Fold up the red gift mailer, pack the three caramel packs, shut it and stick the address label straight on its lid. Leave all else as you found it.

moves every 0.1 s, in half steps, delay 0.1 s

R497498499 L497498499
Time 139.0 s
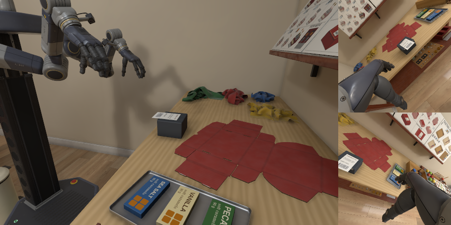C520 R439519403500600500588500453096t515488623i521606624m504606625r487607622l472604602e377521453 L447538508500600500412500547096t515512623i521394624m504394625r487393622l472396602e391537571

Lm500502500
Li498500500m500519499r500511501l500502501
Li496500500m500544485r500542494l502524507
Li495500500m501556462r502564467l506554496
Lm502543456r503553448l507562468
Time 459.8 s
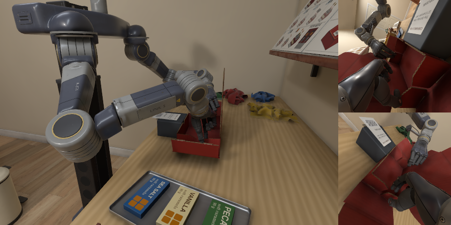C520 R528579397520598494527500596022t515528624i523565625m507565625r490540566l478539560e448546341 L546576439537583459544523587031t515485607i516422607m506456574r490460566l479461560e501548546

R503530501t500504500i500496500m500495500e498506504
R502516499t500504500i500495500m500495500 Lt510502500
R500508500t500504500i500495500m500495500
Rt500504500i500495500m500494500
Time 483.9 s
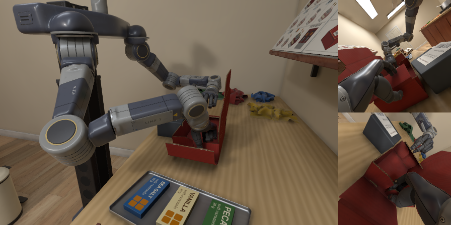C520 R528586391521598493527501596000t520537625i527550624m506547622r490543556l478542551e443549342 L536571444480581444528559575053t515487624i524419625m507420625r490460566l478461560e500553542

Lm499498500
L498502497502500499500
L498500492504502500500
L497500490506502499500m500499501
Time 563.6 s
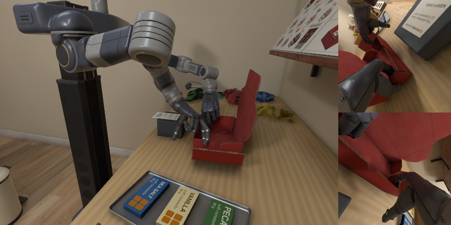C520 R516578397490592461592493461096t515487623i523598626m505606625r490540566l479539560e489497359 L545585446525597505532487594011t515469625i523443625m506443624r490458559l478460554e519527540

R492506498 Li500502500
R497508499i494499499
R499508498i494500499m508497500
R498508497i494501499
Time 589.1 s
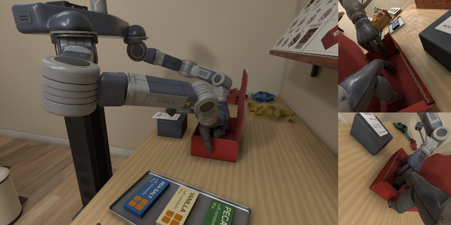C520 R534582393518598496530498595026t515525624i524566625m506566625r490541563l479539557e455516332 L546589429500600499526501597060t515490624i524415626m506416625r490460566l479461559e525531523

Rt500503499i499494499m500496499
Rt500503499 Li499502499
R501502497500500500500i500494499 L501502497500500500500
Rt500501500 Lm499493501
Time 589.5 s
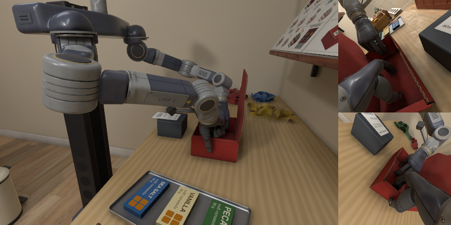C520 R534582393517598495529500596021t516529623i523565625m506564625r490541563l479540557e456515332 L546589429500600499526501597060t515490624i524415626m506415626r490460566l479461559e525532523

R499500498t500503499i500495499m500497499 Lt500501500
Rt500506499i499495499m500497500r500500499l500500499 Lt500502500i500499500m500501500
Rt501507499i499494499 Lm500502500
Rt501508499m500496499 L498506504t500502500m500503500
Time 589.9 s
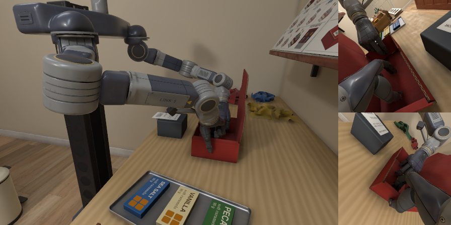C520 R535582393517598495529500596020t515528623i524563625m506563625r490541563l479540557e456515332 L547589428500600499526501596060t515488624i523417625m506410626r490460566l479461559e525532523

R495500499501500502500t501510498i499492498m500495498l500500499 L495520507503500501500t500503500m500504500
R492502498499500503500t501511497i499491498m500494498r500500499 L494532510504500500500m501505499
R495506499491500505500t502512497i499489497m499492498 L494534510m501506499
R498510501485500506500t502512497m499492497 L495534512m501507500
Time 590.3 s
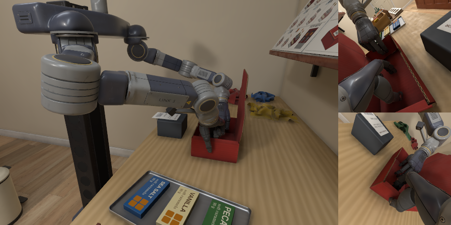C520 R534582392517598495530500595017t515530623i524563626m507562625r490541562l479540556e455515332 L546589428501600499526501597061t514490624i523416625m505411625r490460566l479461559e525532523

R498510501487500505500t503512497i498489497m499492497r499501499l500500499
R498508501490500503500t503514496i498490497m500493497 Lt502503501i501500501m500505501
Rt503515495m500493497r500501499 Lt503503501m500506501
R497506499497500502500t503516495i499490496m500492497r500500499
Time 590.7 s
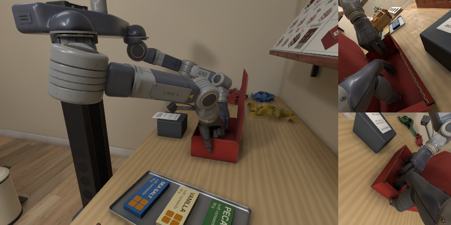C520 R534583392514598486530509595014t514531623i523560626m506560625r490541561l478540555e459511333 L546589428501600499526500597060t513490624i523416625m506414625r490460566l479461559e525532523

L497534511504502502500i502499500m500506500
R498506501t504517495i498488496m499491497r500500499l501501499 Lt504503500m500506500
Rt504518494m499491496 Lm500506500
R497506499503498501500t504519493i498488496r500501499 L496534514m500506500
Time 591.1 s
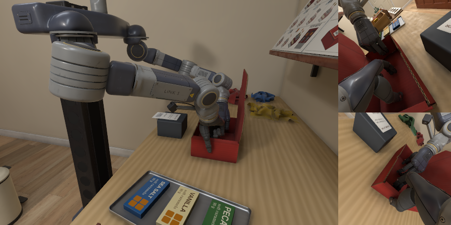C520 R534583392514598485530510595013t514532623i523560625m506559625r490541560l478540554e460510333 L546589428501600499526501597059t514490624i524417625m506415625r490460566l479461559e525532522

R497504495512498497500t505520493m500491496r500501498l500500499 Lt504502501i501498500
R497502490525500495500t505521492i498487495m500490496l500500498e458544487 L496534514m500506500
R497502490532502491500m500490495r500501498l500501498
R496504493533500490500t504518494r500501498
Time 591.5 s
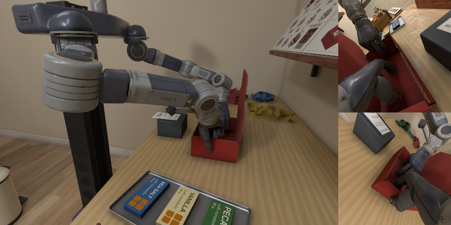C520 R534583392517599495530500596011t515534622i523560626m506560625r490542558l479541553e455515332 L546589428501600499526500597059t514490624i524416625m507416625r490460566l479461559e525532522

R498506492533500490500t504516494 Lt505503501
R498510492530500492500i499487495l500500499
R498516492i499488495m499490495 Li501499501
R497520495505502501500
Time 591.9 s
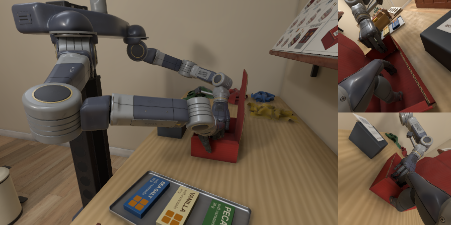C520 R533582391525595518528475593011t514534622i523559625m507559625r490544557l478542551e445530332 L546589428501600500526500597058t514489624i524416625m507417625r490460566l479461559e525532522

Rt502515495i498489496
Lt506505500m499501500
Lt506506500m500496500
Lt506507500
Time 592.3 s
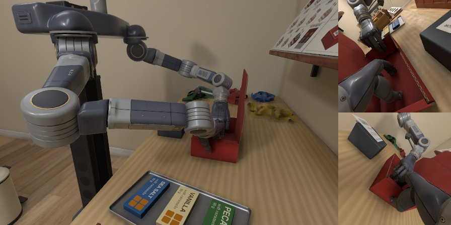C520 R533582391526595520528473592011t514534622i523559625m506559625r490545557l478542551e444532333 L546589428501600500526500597055t514488625i524415626m506421625r490460566l479461559e525532522

R498522497t503513496i499490496m499491496 Li500501500m500496500
R498526497502500503500t502510497i499492497m499493497 Lt506507501m500497500
R498532497499500503500t502508498m500494497 Lt507508501
R498538497496500505500t502506499i499494498m500495498e504504502 Li500501500
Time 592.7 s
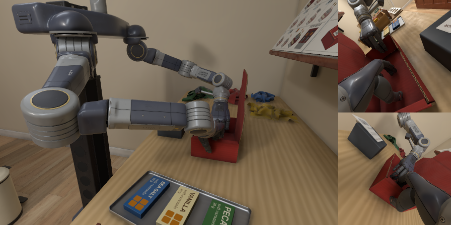C520 R533583391526595520528473592011t514533622i523559625m506559625r490545557l478542551e444532333 L546589428501600499526500597058t514488624i524415625m506417625r490460566l479461559e525532522

R498542497t502505499e506504503 Li501502500
R497542495500500507500t501505499i499495498m499496498 Lt508508500
Rt501505499 Lt508509500
Lm500499501
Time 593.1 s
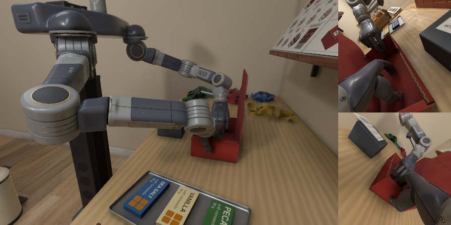C520 R534583392526595517528475593011t515532623i523558625m506559625r490544556l478542551e445530332 L546589428501600500526500597058t514489624i523415625m506416625r490460566l479461559e525532522

Rt501504499i500496499m500497499 Lt509509500
hold
hold
Rt501506499i499495499m500496499 Lt509510501i501502501
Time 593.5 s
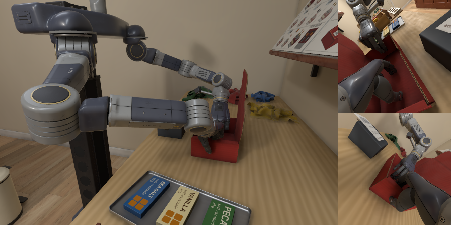C520 R534583392527595517528475593011t515532623i524558625m506558625r490544556l478542551e445530332 L546589428501600499526500596058t514489624i524416625m506416625r490460566l479461559e525532522

hold
Lt510510500
Li501502500
Lt506506500i500501500m500500501
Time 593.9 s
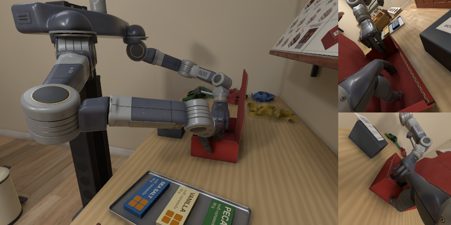C520 R534583392527595517528476593010t515532623i523557625m506557625r490545556l478542551e445530332 L546589428501600500526500596058t514489625i524416626m506416625r490460566l479461559e525532522

Lt500495500i500503500m500503500r500500498l500500499
Lt499487499i500505499m500506499r500500497l500500498
Lt500484499i500507500m500508499l501500497
Lt500486499m500507499r500500497
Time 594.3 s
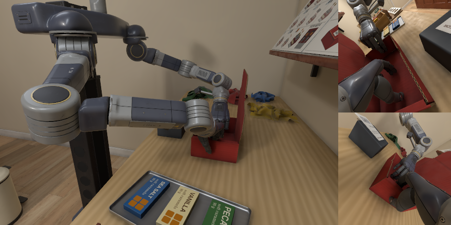C520 R534583392526595517528476593009t515532623i523556625m506556624r490545557l478542551e445530332 L546589428501600499526501597061t515491624i523415625m506416625r490460565l479461558e525532522

R497540495 Lt501489500i500507500m500501500r500500497l501499497
Lt501492500i500507500m500498500r500500497
R497538495t501508498i500497499m500498499 Lt501496500i501506500m500496500r500500497l500500498
R497528495500500507500t502518494i499492497m500493496r500498500l501500501 Lt501497500i501505500r500499498l500499498
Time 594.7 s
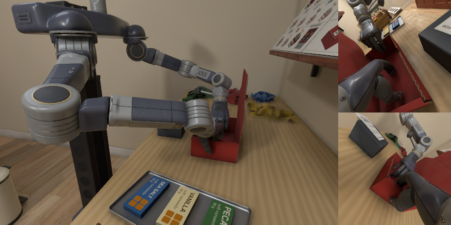C520 R534583392526595517528476593009t515532623i523555625m506556624r490545557l478542551e445530332 L546589429500600500526500597056t514489624i523413625m506422624r490460561l479460555e525532522

R498518497496500509500t504529488i498486494m499487493 Lt501498501m500497501l500499499
R499510498490502510500t504530486i497485493 Li501504501r500499501l500500501
R498504501485502511500t505531486i496485493m499486493r500499499 Lt500498501i500503501m500498501l500501502
R499502503483502510500t505531486i496485494m500486493 Lm500497501r500500503l500501503
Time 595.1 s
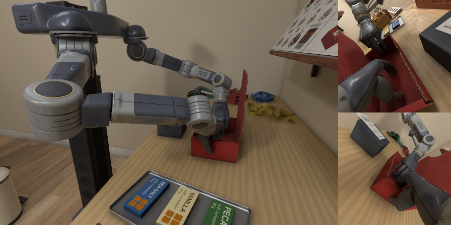C520 R533583391523597511529482594004t514535623i524553624m505554623r490544557l479542551e447526332 L546590429500600500526500597058t515490624i523415625m506420624r490459560l479460554e525532522

R500502504482500508500 Lt500498500
R501502502487500505500i498484493 Lr500500502l500500502
Rt505531485l500500499
R499502498498500501500 Lr500500502l500500501
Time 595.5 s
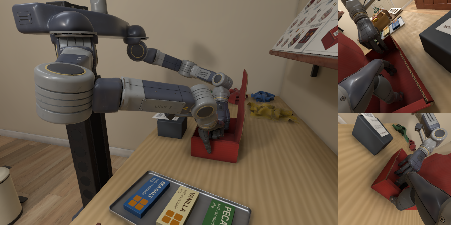C520 R533583392518598499530496595003t514535623i525552625m502553623r490543556l479542551e453519332 L546589428500600500526500597059t515491624i523415625m506420625r491459563l479461557e525532522

Lt500499500i500502500
Rt504530486i495486493 Ll501500501
R498502497511500498500t503524490i496489495m503491495e487514498
R499504494522500494500t502519493i497491496m503493497
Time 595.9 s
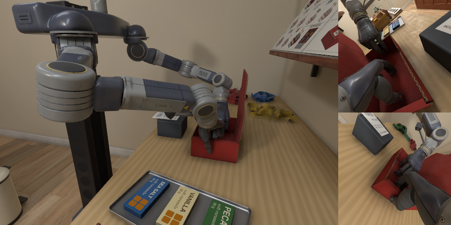C520 R533583392518598499529495595003t514534623i524552624m502553623r490543556l478541551e453518332 L546590428500600500526500597059t515491624i523415625m506420625r491460565l479461558e525532523

R498506492525500492500t502516495i498492497m503494498
R498512492524500493500t502514495i498493497m502495498
R499518494516502495500t502512496i498494497m501496498
R499526494t502512496
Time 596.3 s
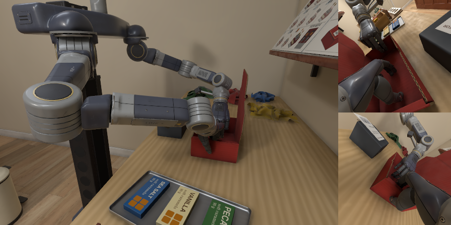C520 R533583391524596516528477593005t514534623i523553625m506554624r490545557l478542551e446528332 L546590428500600499526500597059t515491624i523415625m506419625r491459565l479461558e525532523

R499532494502500503500t501511497i499495498m499497499
R500536496t502510497i499496499m499496498
R500536496
hold
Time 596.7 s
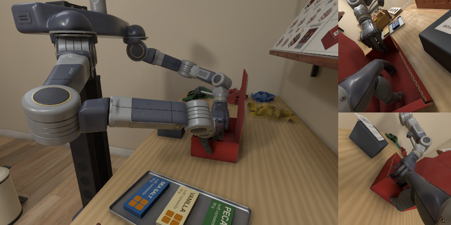C520 R533583391526595517528476593005t514533623i523553625m506554624r490545557l478542551e445531333 L546590429501600499526501597059t515490624i523415625m506419625r491459565l479461558e525532522

Rt502509498
hold
Rt502508499i500497499m500497499
R499538494499502505500t502506499i500498499m500498499
R499540494495502507500t501504499i500499499m500499499l500500501
R499542494493500508500t501503499r500498500
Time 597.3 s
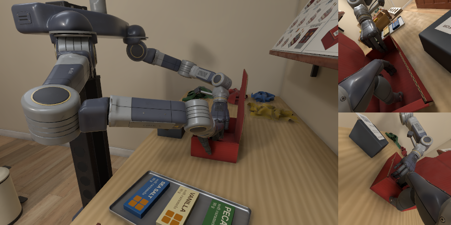C520 R533584391526595515529477593006t514533624i524553625m506554624r490545557l478541551e445530332 L546590429501600499526501597059t515490623i523415625m506419625r491459565l479461558e525532522

R497542495493500508500i500499500m500499500r500498501l500500502e513494502
R497540495494500510500t501502500m501500500r500497502l501499502e513496502
R497542495496500509500i500499500r500498503l501499503e512504505
Rt501501500r500498504e507510505
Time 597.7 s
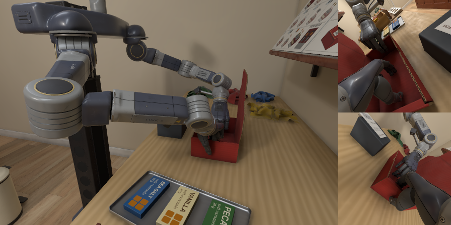C520 R534584391525596510529483594007t515532624i524554625m506555625r490543556l478541552e447527332 L546590429501600499526501597059t515490623i523415625m506419625r491459565l479461558e525532522

Rr500498505
Rl500500502
Ri499499500m499499500r500498505
Rr500498505 L499532505
R498534497t501506499i499496499m499497499r500498504l501500500 L500520507
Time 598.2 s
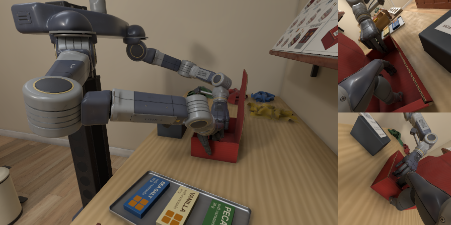C520 R534584391526596510529483594008t515532624i524555626m506556625r490543557l478540555e447526332 L546590429501600499526501597059t515490623i523415625m506419625r491459565l479461558e524532522

R498526497t501506498r500499502l501500498 L501500506e503490505
R497516499t501507498i499495498m500495498r500500501l501501498 L500462504e508472507
R497508499i499495498r500501500l500501498 L501420502t500501500i500501500m501499500r500500501l500500502e510456510
R497506499500500507500l500501498 L498396501m500499500e513444506
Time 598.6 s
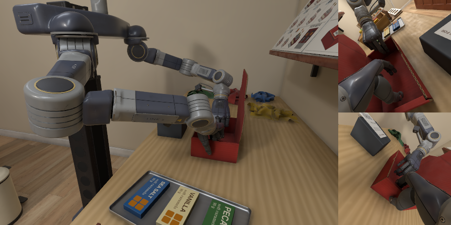C520 R534584391524597509529484594006t515533624i524554625m506555625r490543557l479541554e447525331 L546584429500600501526500596058t515490624i523417625m506417625r491459565l479461558e525530524

R497504499m500496499r500500499 L497392502e512444505
R497504495t501508498l500500498 L498418517500494500500e502458520
R497504488 L499452538500486500500
R496504477 L498474552500478500500
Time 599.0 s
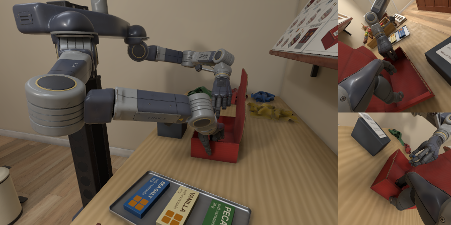C520 R533584390522597509529485594006t515533624i524553625m507554625r490543555l478541552e448524331 L546564432500600501523499597059t515490624i523416625m506416625r491459566l479461560e527518527

R495504468 L495484556500474500500
R496504465 L494488557500470500500
R498504469501500502500 L493490555500466500500e466484561
R498504480 L496496537500476500500
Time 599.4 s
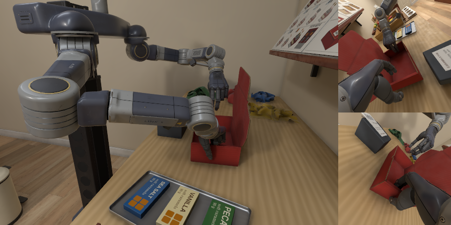C520 R533584384521597509529485595006t514533624i523553625m507554625r490543555l478541551e445525331 L546560444500600500501500600059t515490624i523416625m506416625r491459566l479461560e521516540

R499504491
Rt502509498i500498500 L498502501
hold
hold
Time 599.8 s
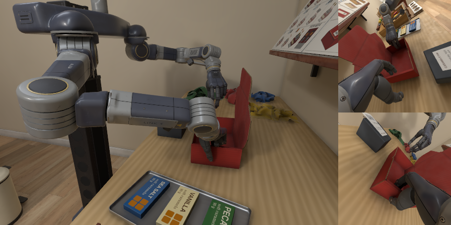C520 R533584382521597509529485595006t515533624i524553625m507554625r490543555l478541551e445526331 L545560448500600500494500600059t515490624i523416625m506416625r491459566l479461560e518514545

hold
hold
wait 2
Rt503515495i498494497m499493496r500500501l501500501
Rt505526489i497489495m499488493r500499502e497538511
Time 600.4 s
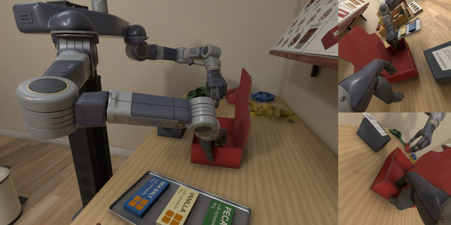C520 R533584382521597509529485595006t515533624i524553626m507554625r490543555l478541551e445525331 L545560448500600500494500600059t515490624i523416625m506416625r491459566l479461560e518514545

Rt506535483i496484492m498484490e493566520
Rr500500501e495570526 L498500501
R498504501501500502500t506535483m497483490l500500499e499566531
Ri494485493e501562534
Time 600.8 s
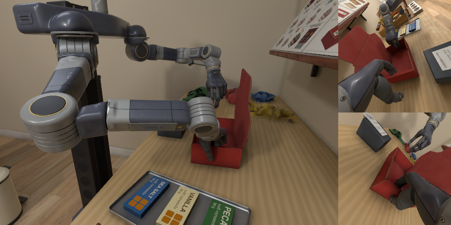C520 R533584382522597509529485595003t515534624i525552625m508553624r490543556l478541552e443536334 L545560448500600500494500600059t515490624i523416625m506416625r491459566l479461560e518515545

R498504501501500502500e503562537
Rr500500499e507560540
Re509556543
Re511552547 L500500500
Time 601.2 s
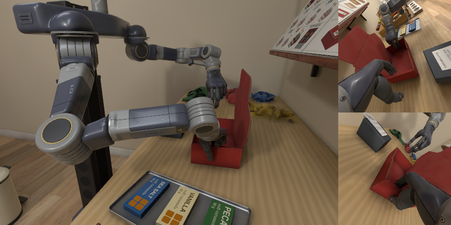C520 R533584382521597510528484595003t515534624i523552625m506554625r490544556l478541551e443549342 L545560448500600500494500600059t515490624i523416625m506416625r491459566l479461560e518515545

Re514548548
Rt505530486i497486494m499485492e514542548
Rt502513496i499494498m499494497e510528533
R498502501t500499500i500501500m501500500
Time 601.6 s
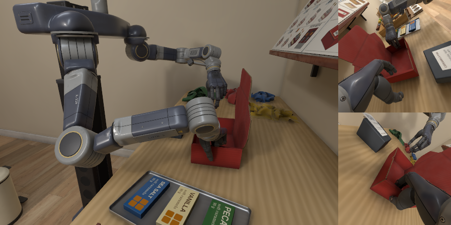C520 R533584382521597510528485595003t515534624i523552625m505554625r490544556l478541551e445559352 L545560448500600500494500600059t515490624i523416625m506416625r491459566l479461560e518515545

R498500501t500498500i500502500m503502500
R498496501t500497500i500503500m501503500
R497486499t500497500i500504500m500504500
R498472501t501491500i499513500m500512500r500498504l500500502
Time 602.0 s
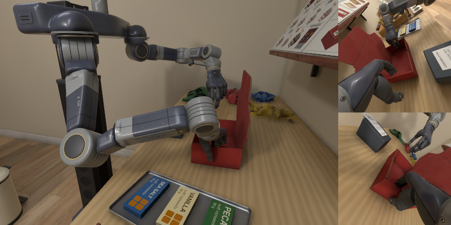C520 R533584382521597509529485595009t514531624i524555626m506556625r490544556l478541551e446561353 L545560448500600500494500600059t515490624i523416625m506416625r491459566l479461560e518515545

R498452501t501484500i500518500m500519500l500499503
R498438501500502500500t500479500i500523500m500523500r500498507l501498506
R496448498502522503500t500486500i500519500m500517500r500500504l501499504
R493468492502548508500m500510500r500500504
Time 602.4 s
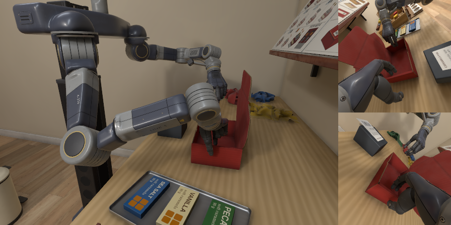C520 R533574382521597509529485594041t515517624i523572626m506574625r490541560l478540554e448558351 L545560448500600500494500600059t515490624i523416625m506416625r491459566l479461560e518515545

R491480489503560510500i500505500l500500502
R491482489503562510500r500500502
R491482489503562510500l500500502e478510506
R491482489503562510500r500499501
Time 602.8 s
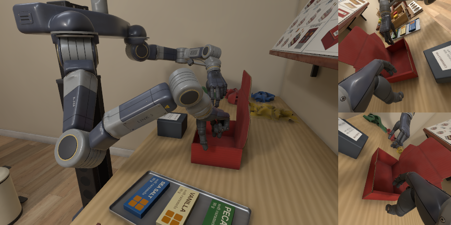C520 R531568379517599504566486574059t515509624i523584626m506584625r490541564l478539558e443561353 L545560448500600500494500600059t515490624i523416625m506416625r491459566l479461560e518515545

R490482490503564510500r500499501l501500501
R488482488503564510500
R484484484503562510500r500499501
R479486480504562511500r500500501l500500501
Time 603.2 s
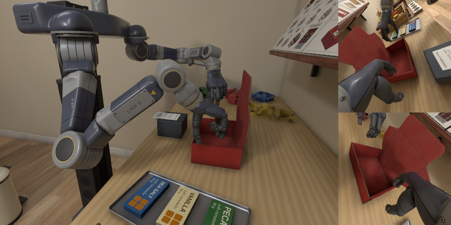C520 R529564376510599500594491534059t515509624i523584626m506584625r490541565l479539559e440563354 L545560448500600500494500600059t515490624i523416625m506416625r491459566l479461560e518515545

R469490474503562510500
R458494467502562508500e496502500
R434504455502556508500e470514508
R411516438501548506500e441530530
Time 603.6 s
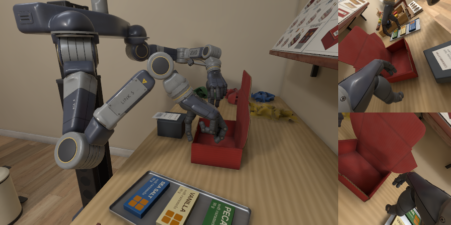C520 R522562370503600499599497486059t515509624i523584626m506584625r490540566l479539560e440564355 L545560448500600500494500600059t515490624i523416625m506416625r491459566l479461560e518515545

R395524431500538504500e420540553
R391530432501528502500e418544573
R391532432501522502500e430542590
R396530433499522503500e451534595
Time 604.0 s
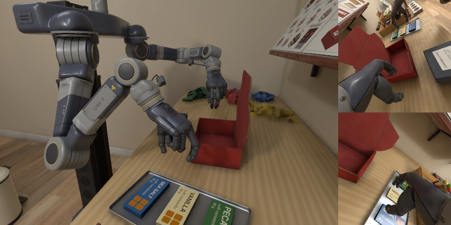C520 R501567355501600500590500456059t515509624i523584626m506584625r490540566l479539560e424572367 L545560448500600500494500600059t515490624i523416625m506416625r491459566l479461560e518515545

R430520455498514501500e476520567
R472508484
hold
hold
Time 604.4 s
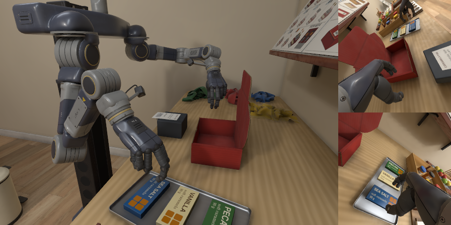C520 R486571346501600500585499447059t515509624i523584626m506584625r490540566l479539560e417578382 L545560448500600500494500600059t515490624i523416625m506416625r491459566l479461560e518515545

hold
hold
R497500502
R494500501
